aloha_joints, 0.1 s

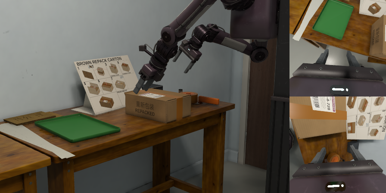R joints 10 23 -36 122 -41 -90 0, 457 -75 247, 58 -4 -81, 80 -11 58, 80. L joints 65 110 -105 127 -16 -18 89, 371 422 213, 57 -1 -82, -1 -100 0, 60. Torso joints 835. Base. Camera -504 1735 520, 54 -82 -21, -84 -55 0
[1.127, 1.915, -1.841, 2.217, -0.274, -0.320, 1.561, 0.55, 0.180, 0.403, -0.631, 2.135, -0.720, -1.573, -0.008, 0.73, 0.835, 0.000, 0.000, 0.000]

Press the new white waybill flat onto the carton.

done
